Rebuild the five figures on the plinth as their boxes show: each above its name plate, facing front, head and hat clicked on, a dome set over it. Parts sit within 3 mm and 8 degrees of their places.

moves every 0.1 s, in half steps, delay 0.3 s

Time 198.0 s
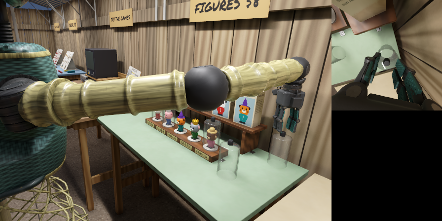C518 R621583452500600500600500503042e524528381

R498506500
hold
hold
hold
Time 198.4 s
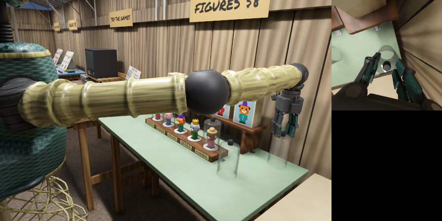C518 R621587452500600500600500503042e524530381

R498498500498500500466
hold
R500500502500500500500
hold
hold
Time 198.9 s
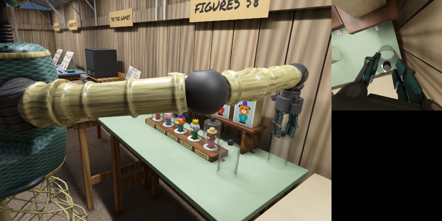C518 R621587453500600499600500503017e524530381

R498500500
R498496500
R498484500
R496468501
R488440502
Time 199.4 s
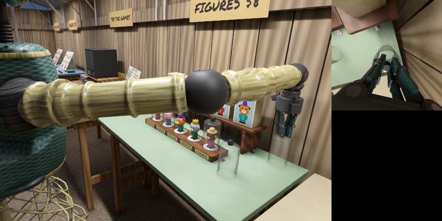C518 R621587452500600499600500503016e524530381

R480414501
R471398498
R465396499
R454402501
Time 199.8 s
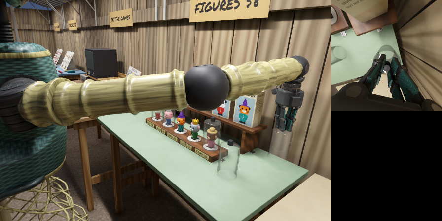C518 R618572452500600499600500503016e523524380

R439412501e484470464
R419432502
R402452509
R398462520
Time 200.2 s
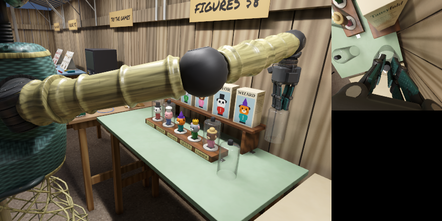C518 R609554452501600499600499503016e520516373

R399462530
R401462540
R404464547
R408472561
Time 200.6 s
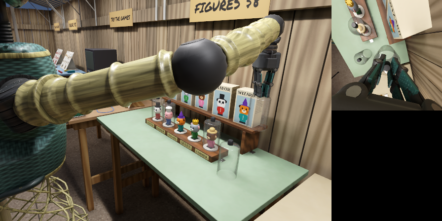C518 R587544456501600499600499503016e516512362

R414480570e503488522
R419490577
R421498579
R419500581
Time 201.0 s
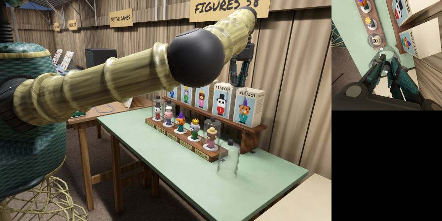C518 R565538470501600499600499503016e515508363

R417502580
R420520569e510500537
R426544556
R447570537
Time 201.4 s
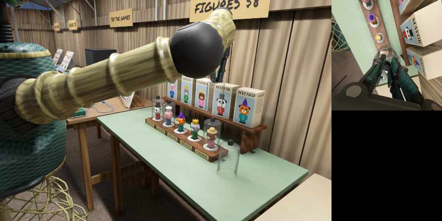C518 R548538486501600499600499503016e516504372

R469582521
R487566508
R496542503
R498518500
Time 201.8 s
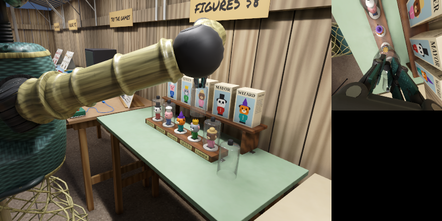C518 R538553493501600499600499503016e518507376

R498504500
hold
hold
hold
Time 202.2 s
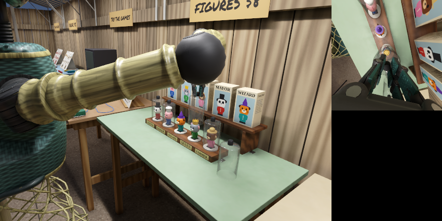C518 R537557493500600499600500503016e519510375

R498512502
R498526502
R500544502
R500556502
R498560502e508530497
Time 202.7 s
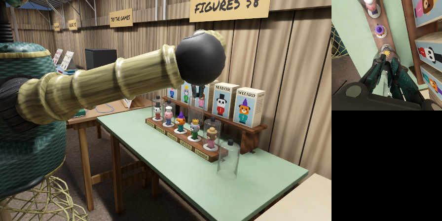C518 R537560493500600499600500503016e519511375

R498554500
R498546500
R498532500
R498522500
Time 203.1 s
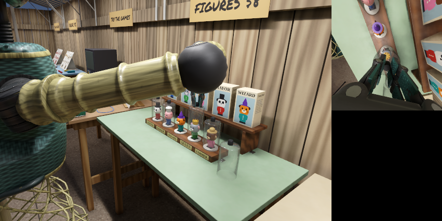C518 R537574493500600499600500503016e520516375

R498516502
R498512502
R498510500
hold
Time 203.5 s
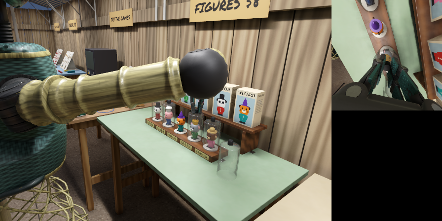C518 R537579494500600499600500503016e521518375

R500504500
hold
hold
R500504500500500500524
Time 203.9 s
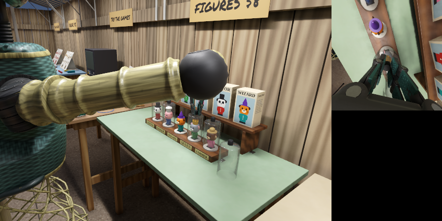C518 R537580494500600499600500503016e521519375

hold
hold
hold
R498500500
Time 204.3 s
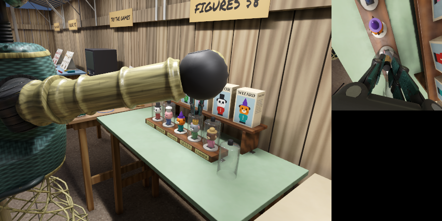C518 R538580494500600499600500503040e521519375

R498488500
R501474496
R508456476
R517448453
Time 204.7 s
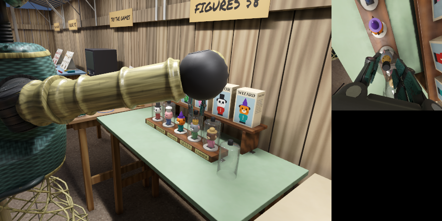C518 R537578493500600499600500503040e521518375

R527466425e484506436
R534490408
R539504399
R537504399
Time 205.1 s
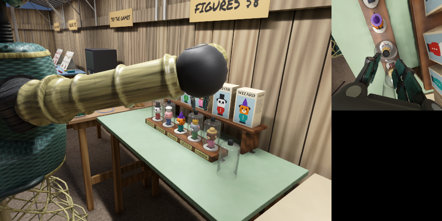C518 R541570484501600499600500503040e518517366

R535508399
R537510401
R537514401e469528430
R535516401e467530432
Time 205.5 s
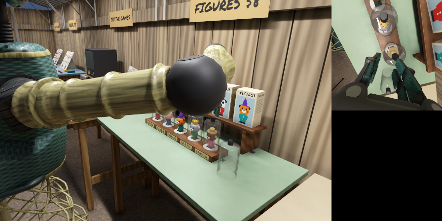C518 R550571461500600500600500503040e512521347

R534520406e468530438
R530520418
R520520446
R512518470
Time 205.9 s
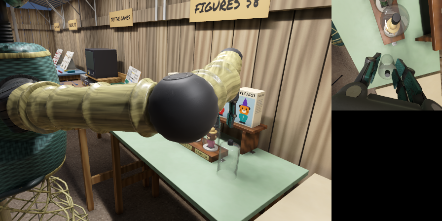C518 R559576437500600500600500503040e505527332

R504512489
hold
hold
hold
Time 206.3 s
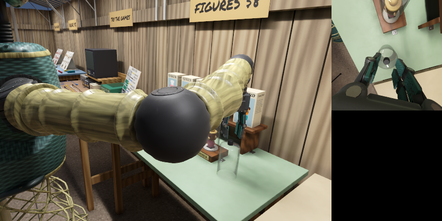C518 R561579431500600499600500503040e502530327

hold
R498508500
R498518500
R498526500
R498530502
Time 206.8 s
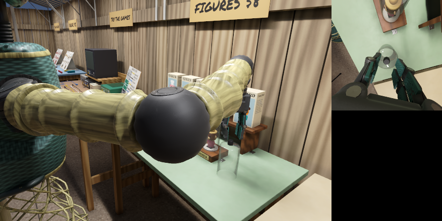C518 R561579431500600499600500503040e502530327

R498524502
R498516500
R498508500
hold
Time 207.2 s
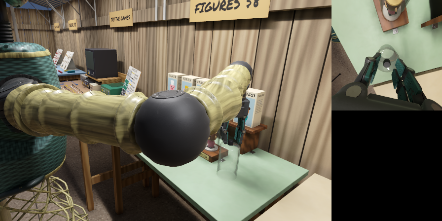C518 R561585431500600499600500503040e502532327

hold
R498498500500500500468
hold
hold
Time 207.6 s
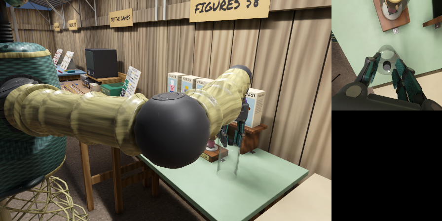C518 R561587431500600499600500503040e502532327

hold
hold
hold
R498498502
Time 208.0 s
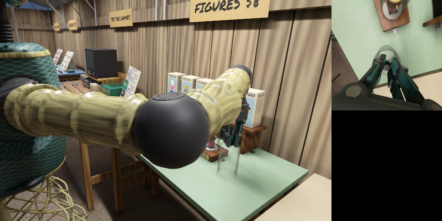C518 R561587431500600499600500503016e502532327

R498486502
R496470503
R485446510
R471430523
R447434537
R426446548e506484513
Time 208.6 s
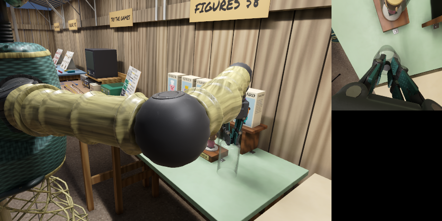C518 R560581432500600500600500503016e502530327

R415458550e509488517
R413464550
R411464554
R414466556
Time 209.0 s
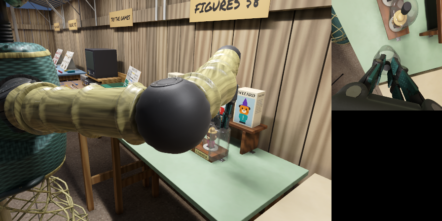C518 R548570439501600499600499503016e503526330

R416468560
R419466565
R428466574e526468561
R440464582
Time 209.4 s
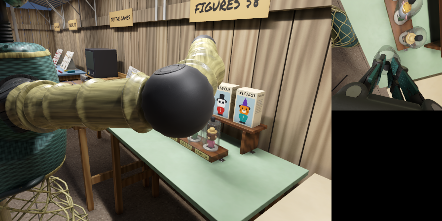C518 R529562451501600499600499503016e506519336

R455468590
R471466598
R487466601
R501468601
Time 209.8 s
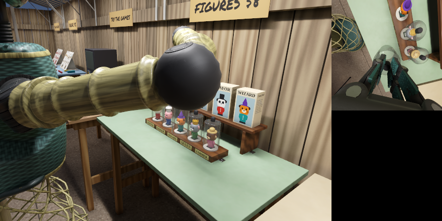C518 R513554470501600499600499503016e511511351

R514468601e519474598
R524470600
R531488596
R536510592
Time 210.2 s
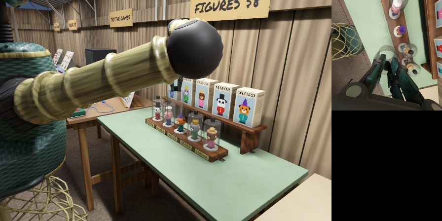C518 R513546492500600498600500503016e516502374

R533540572
R526560551
R514554526
R505536509e509524505
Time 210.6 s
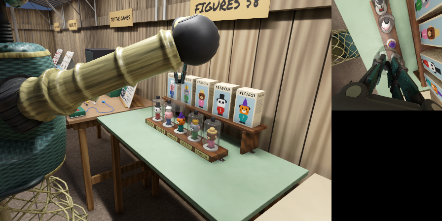C518 R519547510500600498600500503016e518501392

R500516502e506516497
hold
hold
R500500500
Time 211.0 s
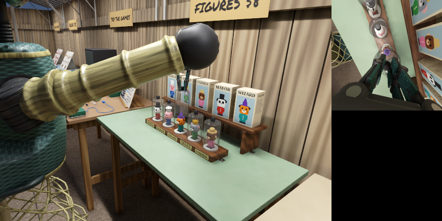C518 R522557515500600499600500503016e520505396

hold
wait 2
R500510500
R500526500
R500544500
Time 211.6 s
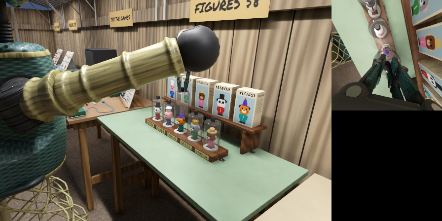C518 R522557515500600499600500503016e520505396

R498556500
R498560500
R500558500
R500544502
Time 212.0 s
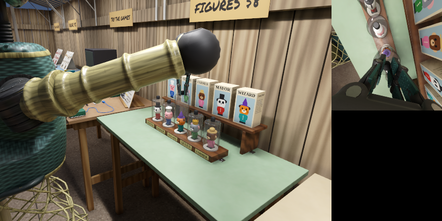C518 R522566515500600499600500503016e521509395

R498532500
R498524500
R500516500
R500510500
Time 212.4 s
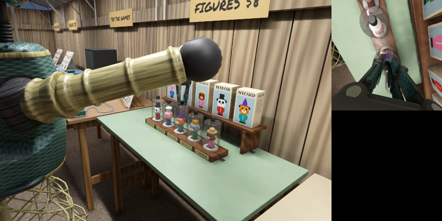C518 R522577515500600499600500503016e522513396

R498510500
hold
hold
R500506500
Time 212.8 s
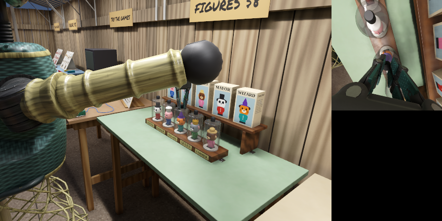C518 R522579515500600499600500503016e523514396

hold
R498506500500500500534
hold
hold
